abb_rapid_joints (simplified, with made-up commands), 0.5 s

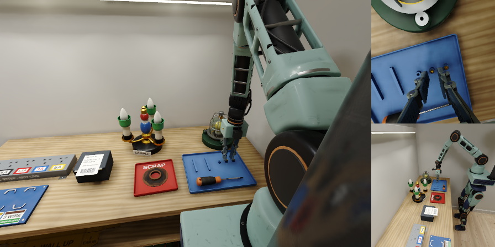R joints 2 51 -14 106 26 26 -35, 491 -105 47, 0 0 -100, 1 -100 0, 22. Torso joints 455. Base. Camera -87 187 580, 85 -13 -51, -14 -99 2
MoveAbsJ [1.9,51.4,-13.7,105.8,25.7,25.7,-34.7], v10, fine, tool0;
g_MoveTo 22.0;
Set_torso [454.9];
Set_base [0.0,0.0,0.0];

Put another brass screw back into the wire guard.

MoveAbsJ [2.2,53.1,-13.0,105.0,26.1,24.6,-34.7], v30, fine, tool0;
